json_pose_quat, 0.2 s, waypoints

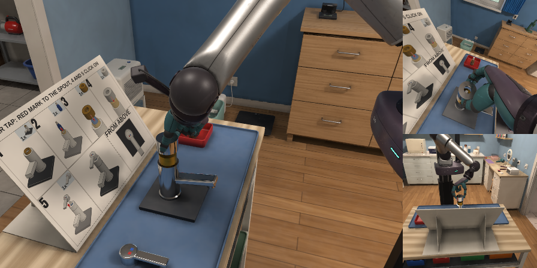R 599 14 178, 39 -7 -92, -21 -98 -2, 41, tips 14 17 124, 24 73 125, 6 73 125, -10 43 56, -22 42 51. Base. Camera 478 631 614, 7 -83 -56, -100 -8 0
{"arm": {"position": [0.599, 0.014, 0.178], "rotation": [0.013, 0.974, -0.103, 0.200], "gripper": 0.041, "thumb": [0.014, 0.017, 0.124], "index": [0.024, 0.073, 0.125], "middle": [0.006, 0.073, 0.125], "ring": [-0.010, 0.043, 0.056], "little": [-0.022, 0.042, 0.051]}, "base": [0.000, 0.000, 0.000]}

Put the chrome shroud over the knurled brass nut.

{"arm": {"position": [0.600, 0.014, 0.169], "gripper": 0.027, "thumb": [0.015, 0.039, 0.119], "index": [0.023, 0.063, 0.123], "middle": [0.005, 0.062, 0.122], "ring": [-0.011, 0.043, 0.055], "little": [-0.021, 0.042, 0.051]}}
